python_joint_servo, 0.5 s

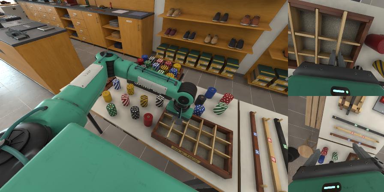R joints 103 47 -92 66 -85 101 -93, 703 -422 262, 0 1 -100, -92 -40 0, 110. L joints 85 22 -95 114 83 -85 -92, 451 9 57, -1 0 -100, 9 100 0, 5. Torso joints 613. Base. Camera 127 33 563, 61 29 -74, 43 -90 0
right.servo_j([1.805, 0.815, -1.597, 1.156, -1.476, 1.764, -1.632])
right.gripper.move(0.110)
left.servo_j([1.482, 0.380, -1.659, 1.991, 1.456, -1.491, -1.609])
left.gripper.move(0.005)
torso.move(0.613)
base.move(0.000, 0.000, 0.000)

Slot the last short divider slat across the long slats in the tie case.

right.servo_j([1.806, 0.816, -1.597, 1.158, -1.475, 1.764, -1.631])
left.servo_j([1.443, 0.383, -1.687, 1.988, 1.396, -1.457, -1.607])
left.gripper.move(0.000)
